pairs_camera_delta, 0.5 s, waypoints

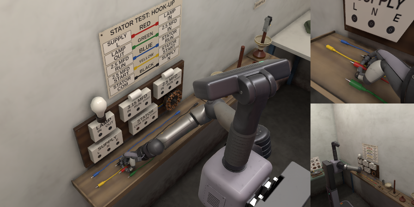R -138 296 1391, -37 90 24, -71 -44 55, 1, tips 15 29 90, 16 48 92, 5 36 55, -9 34 50. Base. Camera 1181, -1 -72 -70

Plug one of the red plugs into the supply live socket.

position x=-5 y=-25 z=-36 rotation rx=-19.5 ry=-5.5 rz=-2.6 grip=-1 thumb thumb_x=+1 thumb_y=+8 thumb_z=-3 index index_x=+2 index_y=-8 index_z=-4 middle middle_x=+0 middle_y=+1 middle_z=-2 ring ring_x=+0 ring_y=+1 ring_z=-3 | base forward=+0 left=+0 turn_left=+0.0
